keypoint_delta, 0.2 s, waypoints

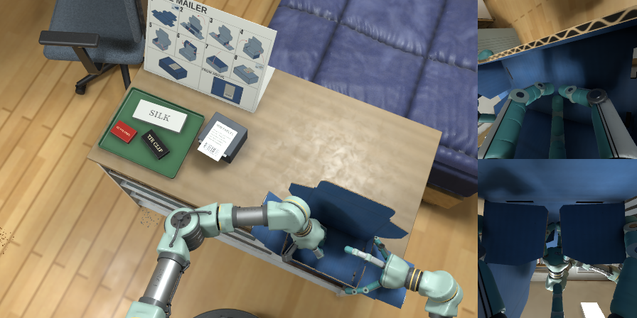R 324 1244 144, -83 41 38, -55 -45 -71, 142, tips 0 -102 132, 84 48 138, -73 42 144. L 232 1292 184, 42 88 -22, -88 45 12, 10, tips 0 11 145, 12 -7 147, -12 -6 146. Base. Camera 2052, 0 94 34, 100 0 0

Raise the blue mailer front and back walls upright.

R499503502497499500499497500t500511507i489494505m511493504 L499508500490505502511495500t500517507i500500500m500500500 B500500500
